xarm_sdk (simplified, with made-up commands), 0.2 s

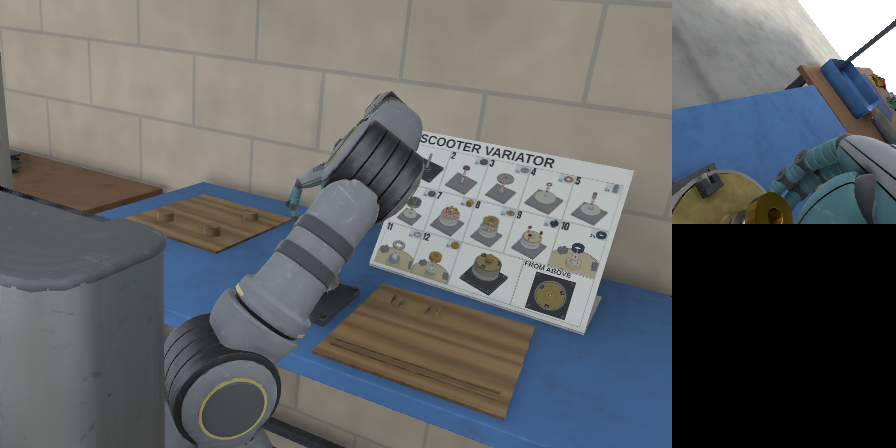R 471 123 142, 1 1 -100, -27 96 0, 27, tips 13 18 104, 20 58 105, 5 58 105. Base. Camera -340 -296 456, 86 40 -32, 45 -89 9
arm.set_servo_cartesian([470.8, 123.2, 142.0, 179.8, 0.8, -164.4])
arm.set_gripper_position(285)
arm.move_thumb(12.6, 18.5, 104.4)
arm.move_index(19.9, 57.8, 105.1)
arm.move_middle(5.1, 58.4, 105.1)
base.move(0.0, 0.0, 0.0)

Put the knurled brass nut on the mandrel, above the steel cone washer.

arm.set_servo_cartesian([470.0, 122.9, 131.5, 179.8, 0.8, -164.5])
arm.set_gripper_position(129)
arm.move_thumb(13.7, 32.2, 101.3)
arm.move_index(18.9, 50.3, 103.4)
arm.move_middle(5.1, 52.0, 103.2)
base.move(0.0, -0.2, 0.0)
